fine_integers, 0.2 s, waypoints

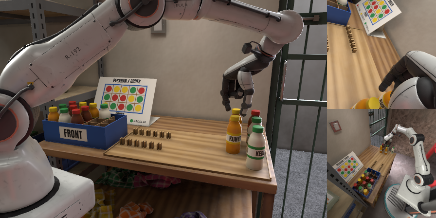R 632 -347 174, 0 0 -100, 59 81 0, 30, tips 22 30 176, 22 103 178, 9 61 105, -14 57 94, -30 56 85. Camera -200 -496 379, 86 45 -25, 46 -89 0
63241,-34707,17353,-9661,-29858,-53,3032,2153,3038,17646,2185,10258,17771,866,6141,10519,-1392,5731,9384,-3007,5589,8487

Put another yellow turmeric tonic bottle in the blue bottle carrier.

63269,-34954,17312,-9689,-29889,103,3000,2163,3047,17647,2170,10127,17763,834,6139,10472,-1394,5732,9400,-2972,5594,8490
